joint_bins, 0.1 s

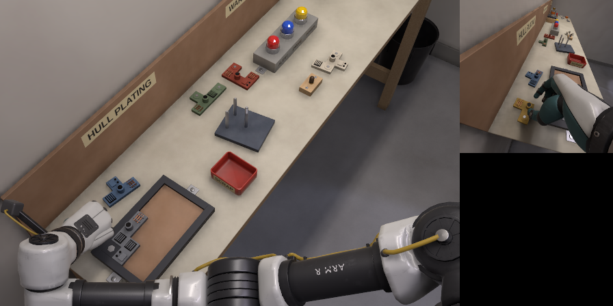R joints 53 5 43 -41 -101 135, 586 -422 51, 31 -32 -90, -72 -69 0, 15, tips 15 26 124, 15 68 126, 7 44 74, -10 41 66, -21 39 59. Torso joints 359. Base. Camera 324 41 945, -4 -56 -82, -100 8 0

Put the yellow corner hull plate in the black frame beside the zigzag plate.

129 128 122 128 132 131 41 128 128 128 128 128 128 128 128 128 128 128 128 128 128 128 128 128 128 128
